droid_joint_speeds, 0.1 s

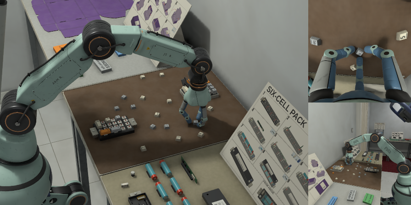R joints 14 30 71 3 66 9, 570 -135 16, 0 -1 -100, 92 -39 0, 28, tips 0 -22 146, 19 11 146, -19 11 147. Torso joints 86. Base. Camera -119 -1418 1199, 30 74 -61, 93 -37 1

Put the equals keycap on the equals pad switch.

[0.00, 0.00, 0.00, 0.00, 0.00, 0.00, 0.86, 0.000, 0.010, 0.010, 0.000, 0.000, 0.020, -0.010, 0.010, 0.020, 0.000, 0.000, 0.000, 0.00]
